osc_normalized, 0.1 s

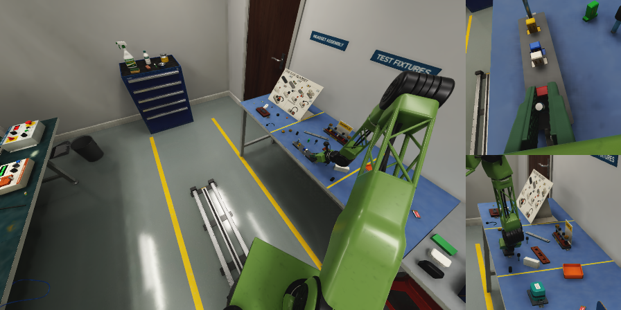R 924 62 21, 42 60 -68, 82 -58 0, 14. Base. Camera 9 230 892, 58 29 -76, 45 -89 0

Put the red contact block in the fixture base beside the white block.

[0.000, 0.000, 0.000, 0.000, 0.000, 0.000, 0.45, 0.000, 0.000, 0.000]
